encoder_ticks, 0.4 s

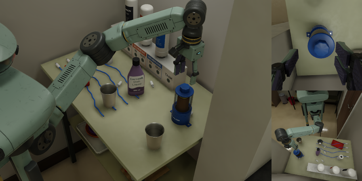R joints -3 113 71 66 75 115 133, 699 -304 251, 0 0 -100, 39 92 0, 63. Torso joints 585. Base. Camera -130 -639 963, 62 41 -67, 56 -83 0
2010,3329,2858,2798,2903,3360,3561,63,585,0,0,2048

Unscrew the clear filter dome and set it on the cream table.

2003,3306,2861,2811,2922,3348,3751,63,585,0,0,2048
